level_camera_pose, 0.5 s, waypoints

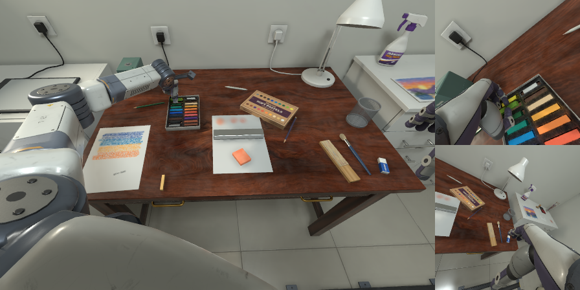R 337 244 196, 0 100 0, 47 0 88, 96, tips 15 -12 123, 21 106 124, 4 106 125, -13 107 122, -28 104 102. L -191 550 711, 0 100 0, 12 0 -99, 0, tips 17 -35 106, 19 -55 107, 6 -44 66, -10 -41 60, -22 -40 54. Base. Camera 1324, 0 78 63, 100 0 0
R584561299500600500547500588096t500500500i500500500m500500500r500500500l500500500 L452638428500600500512500401000t500500500i500500500m500500500r500500500l500500500 B500500500

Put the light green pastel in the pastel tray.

L452640428500600498515498401000t500497499i500502499
